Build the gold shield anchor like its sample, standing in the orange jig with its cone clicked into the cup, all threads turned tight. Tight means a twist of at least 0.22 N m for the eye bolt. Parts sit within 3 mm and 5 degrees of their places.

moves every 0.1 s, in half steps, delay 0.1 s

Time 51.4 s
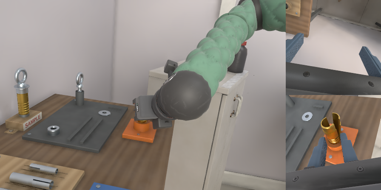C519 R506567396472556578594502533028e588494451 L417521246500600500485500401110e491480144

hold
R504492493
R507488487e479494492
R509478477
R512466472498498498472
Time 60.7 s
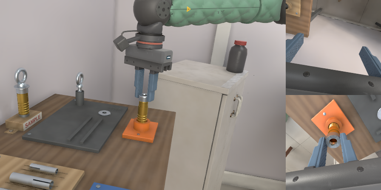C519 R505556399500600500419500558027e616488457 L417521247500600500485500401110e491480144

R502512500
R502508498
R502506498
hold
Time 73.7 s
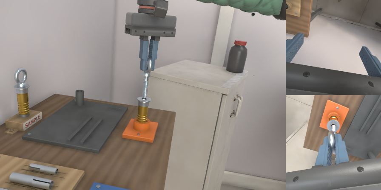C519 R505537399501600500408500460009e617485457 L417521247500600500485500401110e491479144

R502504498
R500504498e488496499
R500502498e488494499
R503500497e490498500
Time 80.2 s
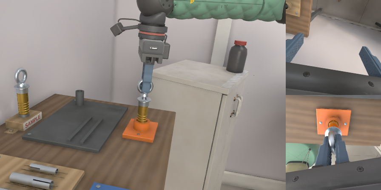C519 R505551399498600500491500600009e618488457 L417521246500600500485500401110e491480144

R502492498502404500500
R502490498502400500500
R502492498502396500500
R500490498502396500500e482492496
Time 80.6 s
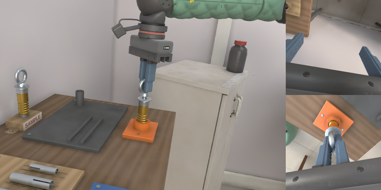C519 R505550399498600499438500579009e619488457 L417521247500600500485500401110e491479144

R502492498500394498500
R500492498500394500500
R500494498500404500500
R502496498500420500500
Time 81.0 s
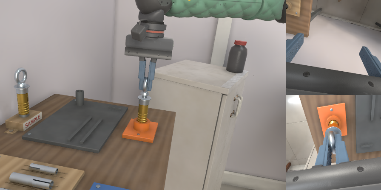C519 R505550399499600498400499501009e618487457 L417521246500600500485500401110e491479144

R502494498500448500500
R502494498502478500500
hold
hold
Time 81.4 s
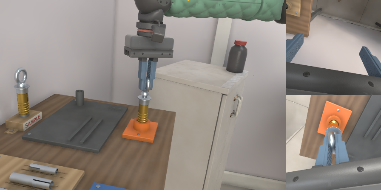C519 R505550399500600498408500461009e618488457 L417521247500600500485500401110e491479144

R500498498500500500500
R500502498
R501504496
R501504496500506500500
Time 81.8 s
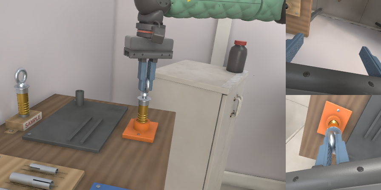C519 R505550399500600498408500461009e617488457 L417521246500600500485500401110e491479144

R501504496500530500500e488496499
R502504498500560500500
R502506498500584500500
R502506498500600500500
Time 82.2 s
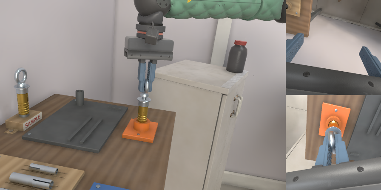C519 R505551399500600498402500482009e617487457 L417521246500600500485500401110e491479144

R502506498500606500500e488496498
R502506498500608502500
R502504498502604502500
R502504498500606500500
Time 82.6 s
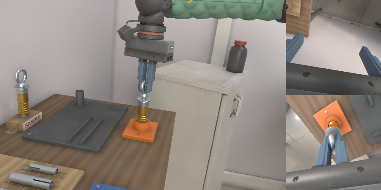C519 R505551399499600498412500547009e618487457 L417521246500600500485500401110e491479144

R500504498500604500500
R501502496500598500500e486496499
R503502497502566500500
R502502498502526500500
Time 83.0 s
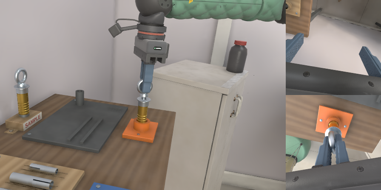C519 R505551399499600500479500598009e617487457 L417521246500600500485500401110e491479144

R502502498
hold
hold
R502500498500474500500
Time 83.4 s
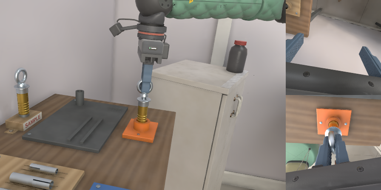C519 R505551399499600500491499600009e617487457 L417521246500600500485500401110e491479144

R502496498500434500500
R502492498500410500500
R502490498500400500500e488492498
R503490497500398500500
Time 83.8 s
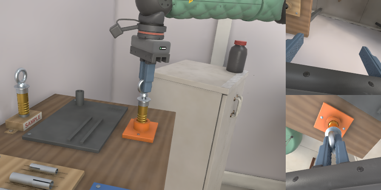C519 R505551399499600499450500587009e618488457 L417521247500600500485500401110e491479144

R503488497500398502500
R502492498500396500500
R502494498500396500500
R500496498500402500500e484492499
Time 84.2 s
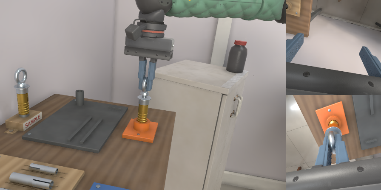C519 R505550399500600498401500516009e618488457 L417521246500600500485500401110e491480144

R500496498500414500500
R500494498500438500500
R502494498500468500500
R502494498
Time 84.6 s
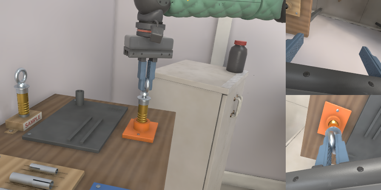C519 R505550399501600498408500461009e617487457 L417521246500600500485500401110e491479144

hold
hold
R503498497
R503502497
R502504498
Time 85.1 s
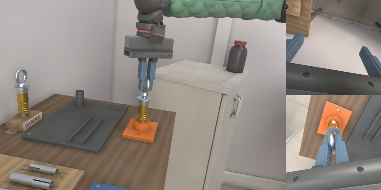C519 R505550399501600498408500461009e617487457 L417521246500600500485500401110e491479144

R503504497500506500500
R502504498500532500500
R502504498500560500500
R502506498500584500500
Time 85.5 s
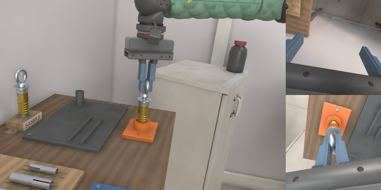C519 R505551399500600498403500477009e617487457 L418521246500600500485500401110e491479144

R502506498500598500500
R502506498500606500500e488496498
R503506497500606500500
R503504497500606500500
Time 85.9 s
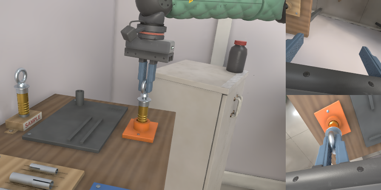C519 R505551399499600499412500548009e618487457 L417521246500600500485500401110e491479144

R502504498500604500500
R502504498500604500500
R503502497500596500500e486498499
R503502497500564500500
